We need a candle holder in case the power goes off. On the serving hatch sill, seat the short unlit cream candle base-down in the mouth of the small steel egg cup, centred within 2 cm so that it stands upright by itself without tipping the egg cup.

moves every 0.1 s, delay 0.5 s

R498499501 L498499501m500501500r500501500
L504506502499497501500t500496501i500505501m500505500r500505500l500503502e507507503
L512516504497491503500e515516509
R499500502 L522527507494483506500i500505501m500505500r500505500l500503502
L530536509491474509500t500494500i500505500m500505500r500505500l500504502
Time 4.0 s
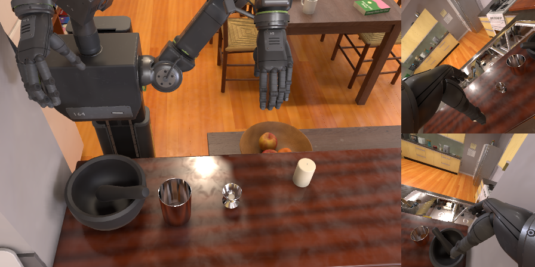C548 R446598365537592490478499403081t513490603i518589604m503590605r489590602l476588586e371588423 L534615382500600500494500600081t513510603i518411604m503411605r489410602l476412586e526604471

L534539511489468511500t500495500i500503500m500501500r500505500l500504502e512527531
L533539512488465512500t500488502i500505501m500502500e512529530
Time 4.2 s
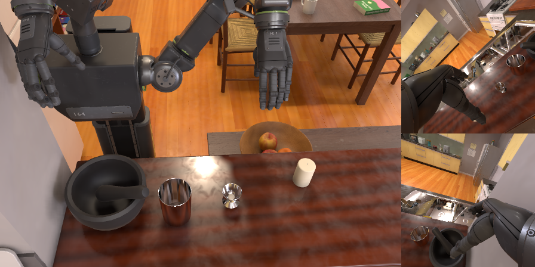C548 R446598365537592490478499403081t513490603i518589604m503590605r489590602l476588586e371588423 L534615382500600500494500600081t513510603i518411604m503411605r489410602l476412586e526604471

L531537511488463512500t500498500i500501500m500503500l500501500e514533526
L530536510488463512500t500490501i500505501l500501500e509528524
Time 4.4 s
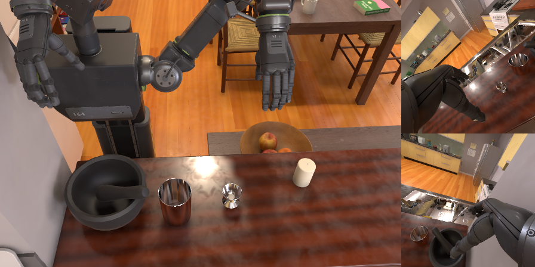C548 R445598365537592490478499403081t513490603i518589604m503590605r489590602l476588586e371588423 L536618382498600499489501599079t513507604i518416605m503415605r490415602l476415587e527605472

L529536509488462513500t501482499i500510500m500506500e506524521
L529536509488462513500t500499500i500500499m500501500e501517519
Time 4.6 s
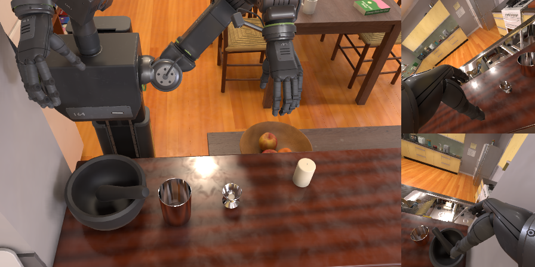C548 R446598365537592490478499403081t513490603i518589604m503590605r489590602l476588586e371588423 L542624383493600493474505597073t513504605i518419606m503418605r490417602l476417588e530609476

L529537509488462513500t500509499i500496499m500499500e501515516
L529539509488462512500t499514499e500512512
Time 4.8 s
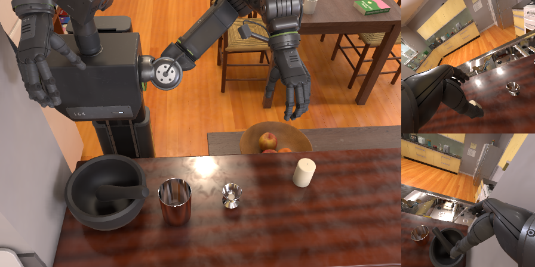C548 R446598365537592490478499403081t513490603i518589604m503590605r489590602l476588586e371588423 L547630385489598485456509589067t513499605i518420606m503418605r490420602l476419589e532614481

L528541507488464512500
L526543504489466511500
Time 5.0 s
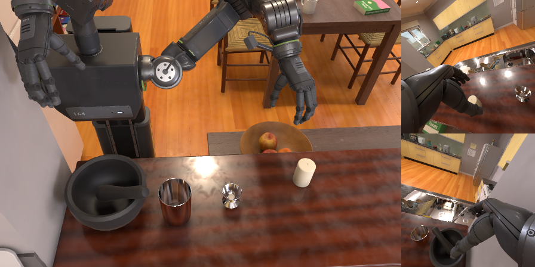C548 R446598365537592490478499403081t513490603i518589604m503590605r489590602l476588586e371588423 L552636386486596476438511578062t513496605i518423606m503420605r490420602l477419589e534619485

L521540499491472509500
L514535495493478507500
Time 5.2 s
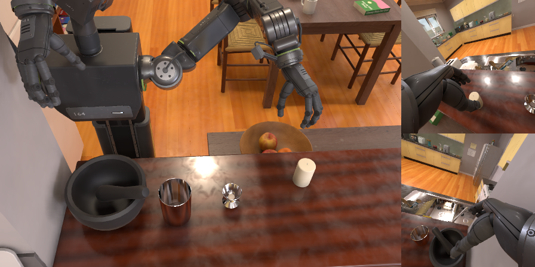C548 R446598365537592490478499403081t513490603i518589604m503590605r489590602l476588586e371588423 L557641386485593466423510563053t513489605i518426606m503422605r490420602l476419589e534622488

L507525495496486504500
L502514497
